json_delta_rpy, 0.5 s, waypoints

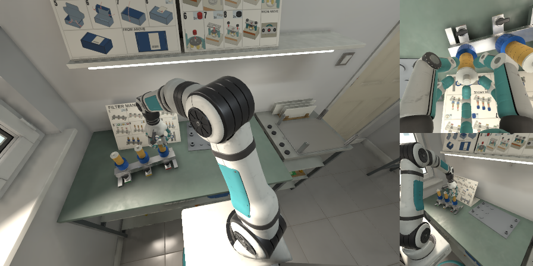R 521 299 206, 0 0 -100, 84 54 0, 49, tips 0 -32 147, 31 -10 146, 19 27 146, -19 27 146, -31 -10 147. Base. Camera 19 175 817, 65 -12 -75, -18 -98 0

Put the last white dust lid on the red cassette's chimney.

{"arm": {"position": {"x": -6.1, "y": -4.2, "z": 45.9}, "rotation": {"roll": -0.1, "pitch": 0.0, "yaw": 1.7}, "grip": 0.42, "thumb": {"thumb_x": 0.0, "thumb_y": -9.9, "thumb_z": -0.5}, "index": {"index_x": 9.7, "index_y": -3.5, "index_z": 0.0}, "middle": {"middle_x": 6.0, "middle_y": 7.6, "middle_z": 0.0}, "ring": {"ring_x": -6.0, "ring_y": 7.7, "ring_z": 0.0}, "little": {"little_x": -9.7, "little_y": -3.5, "little_z": 0.0}}}
